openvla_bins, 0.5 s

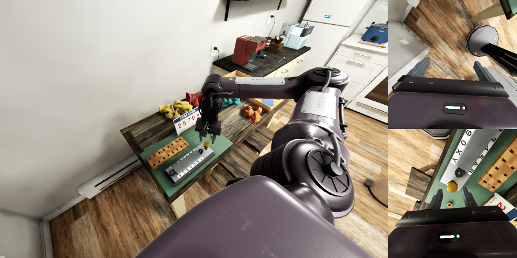R 65 52 671, 0 67 75, -97 -18 16, 48. L -481 162 248, 0 67 74, 99 8 -7, 110. Base. Head -42 48. Camera 661, 0 -67 -74

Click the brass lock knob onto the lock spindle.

107 121 82 128 127 129 139 128 128 128 128 128 128 255 128 128 128 128 128
